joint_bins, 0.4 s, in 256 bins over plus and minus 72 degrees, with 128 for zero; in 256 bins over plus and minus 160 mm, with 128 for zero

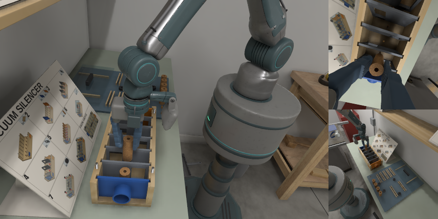R joints -42 39 103 1 38 -57, 437 370 156, -1 0 -100, -99 -14 1, 29. Torso joints 320. Base. Camera 353 820 621, 2 -81 -58, -98 -12 14

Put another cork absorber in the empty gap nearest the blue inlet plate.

128 134 128 128 122 128 0 128 128 128 128
